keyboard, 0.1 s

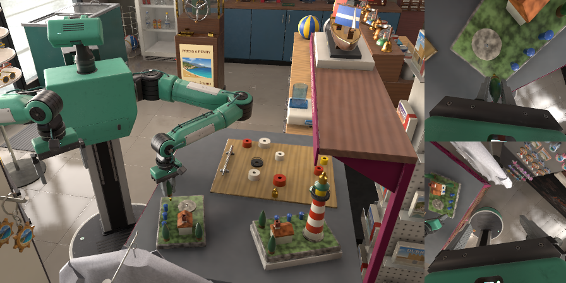R -440 613 830, 1 100 0, -82 1 -58, 110. L -185 883 1059, 1 100 0, -82 0 -58, 25. Base. Camera 954, -1 53 85, 100 2 0

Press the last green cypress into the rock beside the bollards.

L> d1 f6 x23
